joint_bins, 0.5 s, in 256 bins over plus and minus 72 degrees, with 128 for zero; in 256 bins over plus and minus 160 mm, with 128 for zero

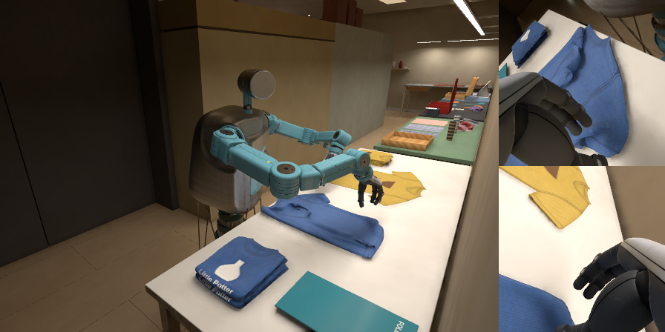R joints 88 33 -74 84 75 -60 4, 621 -109 902, 0 0 -100, 71 70 0, 45, tips 15 17 124, 21 77 125, 4 76 125. L joints 71 39 -59 101 101 -85 -60, 441 124 873, 0 0 -100, 43 90 0, 35, tips 15 -22 124, 21 -72 126, 4 -72 125. Torso joints 229. Base. Camera 515 -1187 1413, -31 89 -34, 95 32 -1

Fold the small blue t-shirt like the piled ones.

124 116 129 104 139 132 97 71 128 133 128 128 124 128 128 125 128 123 129 127 132 123 135 133 95 128 128 128 128 128 128 128 128 128 128 128 128 128
